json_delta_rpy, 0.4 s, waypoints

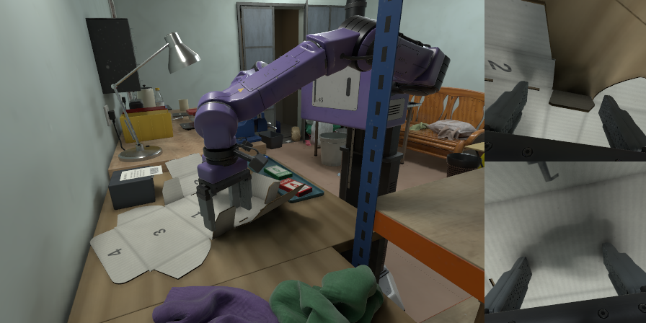R 599 54 15, 1 0 -100, -22 97 0, 92. L 648 194 53, -4 -1 -100, 97 23 -4, 92. Base. Camera 850 636 340, -45 -83 -33, -86 50 -6

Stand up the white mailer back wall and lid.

{"right": {"position": {"x": 0.5, "y": -1.3, "z": -16.9}, "rotation": {"roll": 0.0, "pitch": 0.4, "yaw": 0.0}, "grip": 0.98}, "left": {"position": {"x": 3.1, "y": 0.2, "z": -16.4}, "rotation": {"roll": 0.1, "pitch": 0.0, "yaw": 0.0}}}
